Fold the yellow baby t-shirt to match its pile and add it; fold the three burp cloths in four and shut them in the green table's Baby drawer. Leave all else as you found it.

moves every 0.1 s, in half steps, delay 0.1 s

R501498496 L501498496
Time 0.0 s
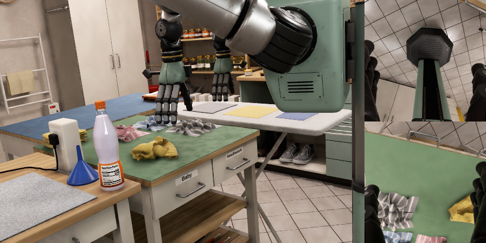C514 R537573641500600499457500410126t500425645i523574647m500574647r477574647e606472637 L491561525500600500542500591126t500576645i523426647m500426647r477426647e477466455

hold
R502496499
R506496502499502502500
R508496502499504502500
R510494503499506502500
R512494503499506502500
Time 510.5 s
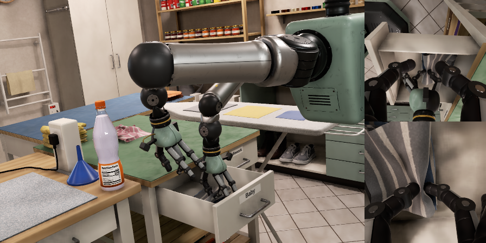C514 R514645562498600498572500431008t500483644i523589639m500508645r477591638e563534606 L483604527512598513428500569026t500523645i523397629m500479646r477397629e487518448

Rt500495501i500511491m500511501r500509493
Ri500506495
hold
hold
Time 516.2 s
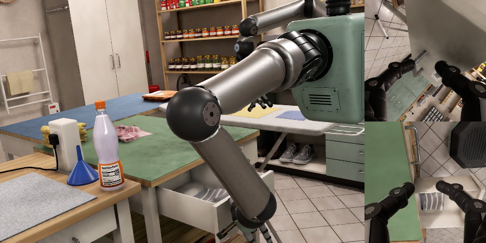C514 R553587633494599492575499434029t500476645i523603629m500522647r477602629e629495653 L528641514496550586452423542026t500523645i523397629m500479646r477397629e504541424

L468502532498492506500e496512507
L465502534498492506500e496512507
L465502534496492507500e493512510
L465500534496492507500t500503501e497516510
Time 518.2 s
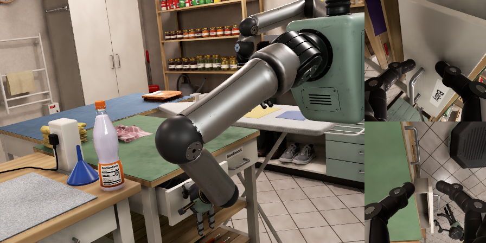C514 R554587633494599492575499434029t500476645i523603629m500522647r477602629e629495653 L490643548459550576460415535027t500523645i523397629m500479646r477397629e496557441

L468498530498492506500t500504502
L473500528498492506500t500503502
L479500521
L485498515499496504500
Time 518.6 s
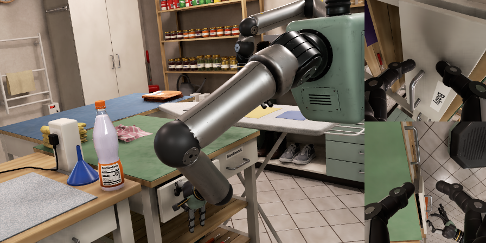C514 R554587633494599492575499434029t500476645i523603629m500522647r477602629e629495653 L484643554452549572462414533027t500524646i523397629m500479646r477397629e494561447

L493498508
Lt500502500
hold
Lt500501500
Lt500501500
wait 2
Lt500500499
L502498501
hold
Lt500499500
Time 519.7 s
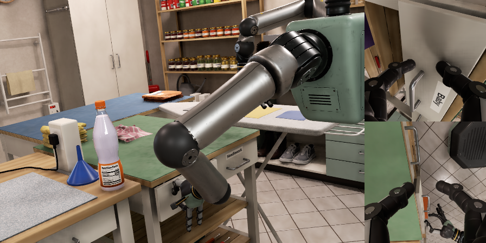C514 R554587633494599492575499434029t500476645i523603629m500522647r477602629e629495653 L482643556450549572462413533027t500524645i523397629m500479646r477397629e494562449

hold
L502498501
L499498502t500499500
L496498505
L494500507
L492500506
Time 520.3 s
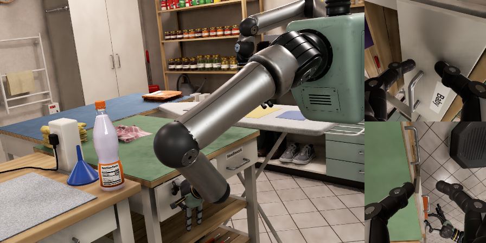C514 R554587633494599492575500434029t500476645i523603629m500522647r477602629e629495653 L481643557450549572462413533025t500522645i523397629m500479646r477397629e494562449

L492500506
L494500507
L494498507t500502501
L494498507
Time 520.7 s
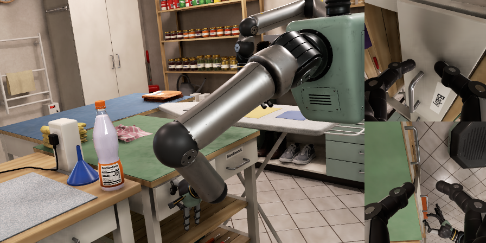C514 R554587633494599492575499434029t500476645i523603629m500522647r477602629e629495653 L480643558450549572463413533025t500522644i523397629m500479646r477397629e493562450

L494498507
L494500505
L494498505t500503501
L494498507
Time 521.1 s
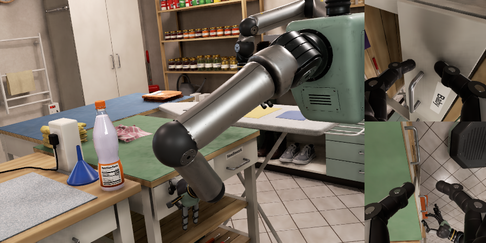C514 R554587633494599492575499434029t500476645i523603629m500522647r477602629e629495653 L478643559450549572463413533025t500522645i523397629m500479646r477397629e493562450

L494498507
L494498507
L494498507t500504501
L494498507
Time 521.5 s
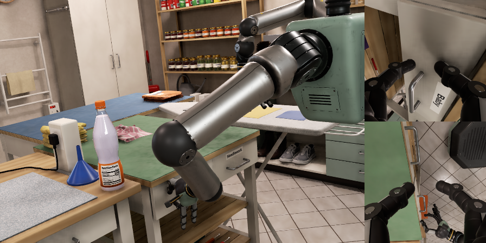C514 R554587633494599492575499434029t500476645i523603629m500522647r477602629e629495653 L477643560450549572462414533025t500522645i523397629m500479646r477397629e492562451

L494498507
L494498507
L502498499
Lt500505502
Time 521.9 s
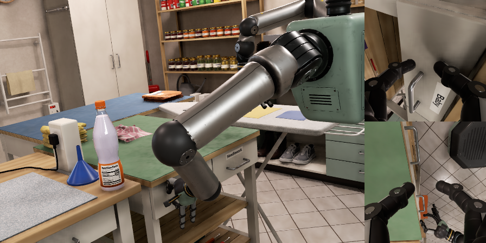C514 R554587633493599492575500434029t500476645i523603629m500522647r477602629e629495653 L476643561450549572463413533024t500521644i523397629m500479646r477397629e492562451

Lt500505501
Lt500504501
hold
hold
R497498503500508500500 L507496496499502498500
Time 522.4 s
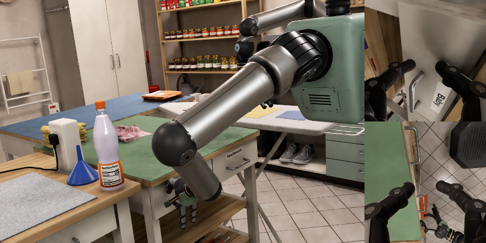C514 R554587633494599492575499434029t500476645i523603629m500522647r477602629e629495653 L477643560450549572462414533027t500523645i523397629m500479646r477397629e492562451

R490498507500516500500 L514492487497502497500
R483498510500524500500 L523486479495500496500t500500501
R478498512499530502500 L528482475493498494500t500498499
R475498514499532502500 L528476475494498492500t500497499
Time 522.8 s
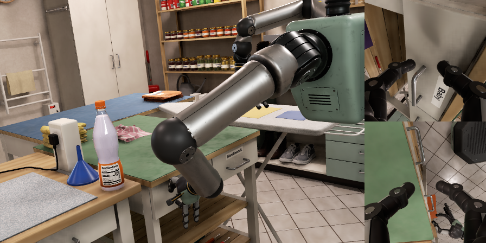C514 R550587635493599493565499424029t500476645i523603629m500522647r477602629e627496653 L480641557452552570460416536029t500526646i523397629m500479646r477397629e493560449

R475498516502532501500 L525472478493500494500
R472498517502532501500 L522472481492500493500
R470500516500532500500 L519470485492500491500
R472500517499530502500 L517464490489500488500
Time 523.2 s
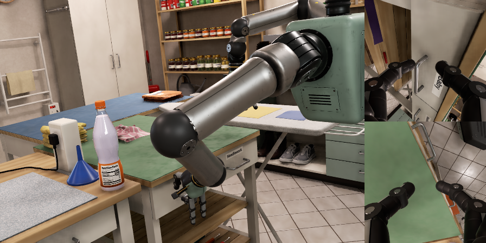C514 R543587639491599495541500409029t500476645i523603629m500522647r477602629e621498652 L485635553455560566454421540027t500523645i523397629m500479646r477397629e494552442

R470498518501532502500 L519460493484500485500
R470500518501532502500 L520452497482500482500
R468500518499532502500 L521446498480498482500e483454510
R467500520499530502500 L519444499480498484500e471454529
